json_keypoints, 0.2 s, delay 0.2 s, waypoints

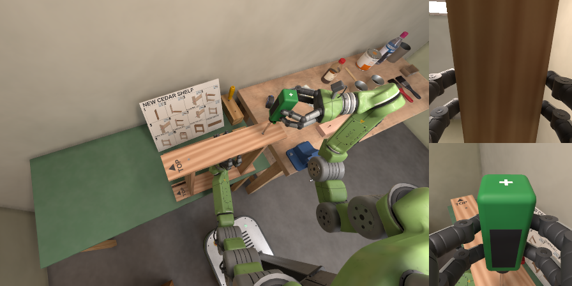R 460 -102 581, 47 82 -33, 87 -49 4, 34, tips 18 -21 144, 18 29 147, -18 28 147, -18 -22 144. L 475 45 406, 0 0 100, 100 -6 0, 86, tips 19 52 146, 18 -51 146, -18 -50 147, -18 51 146. Base. Camera 273 283 1035, 34 -29 -90, -45 -88 11
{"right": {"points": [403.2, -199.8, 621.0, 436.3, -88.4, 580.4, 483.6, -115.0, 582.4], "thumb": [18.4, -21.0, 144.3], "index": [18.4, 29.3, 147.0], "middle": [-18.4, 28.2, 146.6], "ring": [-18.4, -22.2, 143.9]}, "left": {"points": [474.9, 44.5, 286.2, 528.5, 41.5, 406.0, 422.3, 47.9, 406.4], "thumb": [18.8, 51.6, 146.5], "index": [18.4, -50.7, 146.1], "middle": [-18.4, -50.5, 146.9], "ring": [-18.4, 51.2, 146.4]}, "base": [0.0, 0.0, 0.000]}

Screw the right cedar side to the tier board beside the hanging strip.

{"right": {"points": [402.5, -199.4, 618.3, 442.2, -91.6, 578.2, 476.9, -111.5, 579.2], "thumb": [18.7, 18.0, 120.3], "index": [18.4, -28.4, 107.8], "middle": [-18.4, -29.2, 107.7], "ring": [-18.4, 28.1, 109.3]}, "left": {"points": [475.1, 44.8, 285.5, 521.1, 42.2, 405.3, 430.2, 47.4, 405.7], "thumb": [18.8, 50.2, 146.5], "index": [18.4, -46.4, 146.3], "middle": [-18.4, -47.2, 146.4], "ring": [-18.4, 45.2, 146.4]}, "base": [0.1, 0.4, 0.000]}
